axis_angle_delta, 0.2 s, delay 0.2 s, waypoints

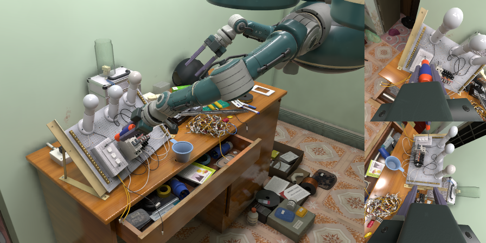R 439 96 431, 43 57 -69, 75 19 63, 42. L 409 468 331, 74 13 -66, 50 -76 42, 25. Camera -317 1025 909, 56 -65 -51, -75 -66 0

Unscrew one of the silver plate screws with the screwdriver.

right position: 0.0 0.0 0.0
left position: 0.0 -0.1 -0.3; rotation: -0.74 -0.15 0.66 56.7; gripper: 0.0
